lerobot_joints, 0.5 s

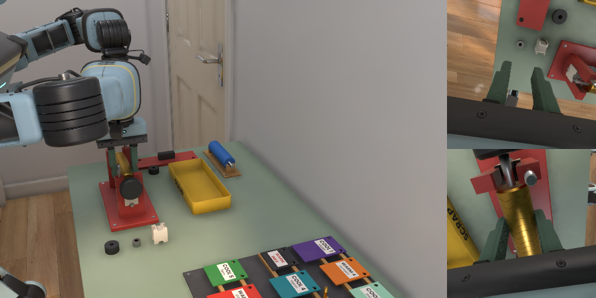R joints 128 10 -99 102 -83 81 -15, 424 22 902, 0 0 -100, -96 -27 0, 35. L joints 133 61 -92 129 101 -94 84, 395 253 972, 0 0 -100, 26 -96 0, 28. Torso joints 381. Base. Camera 564 -938 1381, 9 91 -41, 100 -10 0
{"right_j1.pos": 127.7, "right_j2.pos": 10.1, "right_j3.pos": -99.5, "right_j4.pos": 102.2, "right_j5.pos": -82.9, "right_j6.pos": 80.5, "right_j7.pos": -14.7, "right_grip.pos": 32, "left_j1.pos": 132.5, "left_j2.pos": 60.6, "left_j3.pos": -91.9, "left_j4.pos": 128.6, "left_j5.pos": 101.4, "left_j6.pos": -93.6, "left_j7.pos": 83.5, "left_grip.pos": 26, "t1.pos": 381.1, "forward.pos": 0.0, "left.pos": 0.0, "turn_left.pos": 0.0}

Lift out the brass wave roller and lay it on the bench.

{"right_j1.pos": 135.3, "right_j2.pos": 11.7, "right_j3.pos": -92.7, "right_j4.pos": 98.5, "right_j5.pos": -74.1, "right_j6.pos": 88.4, "right_j7.pos": -19.2, "right_grip.pos": 22, "left_j1.pos": 132.5, "left_j2.pos": 60.5, "left_j3.pos": -92.0, "left_j4.pos": 128.6, "left_j5.pos": 101.4, "left_j6.pos": -93.5, "left_j7.pos": 83.6, "left_grip.pos": 26, "t1.pos": 381.5, "forward.pos": 0.1, "left.pos": 0.1, "turn_left.pos": 0.0}
